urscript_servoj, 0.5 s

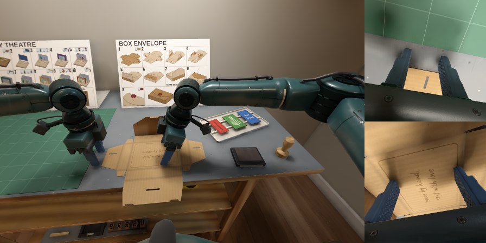R joints 95 25 -95 102 98 -67 -14, 427 15 16, 1 34 -94, -100 1 0, 80. L joints 112 49 -115 110 99 -80 -33, 431 224 13, 1 4 -100, 100 -1 1, 40. Torso joints 253. Base. Head -6 38. Camera 113 -9 374, 78 -8 -61, -10 -99 0
servoj([1.6557, 0.4358, -1.6631, 1.7779, 1.7162, -1.1639, -0.2403]) # right
rq_move(70) # right
servoj([1.9496, 0.8537, -2.0059, 1.9252, 1.7291, -1.3878, -0.5825]) # left
rq_move(162) # left
set_torso([0.253])
set_base([0.000, 0.000, 0.0000])
set_head([-0.1049, 0.6640])

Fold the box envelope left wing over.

servoj([1.6457, 0.4315, -1.6760, 1.7747, 1.7038, -1.1596, -0.2464]) # right
servoj([1.9288, 0.8581, -1.9797, 1.9244, 1.7527, -1.3479, -0.5873]) # left
rq_move(161) # left
set_torso([0.252])
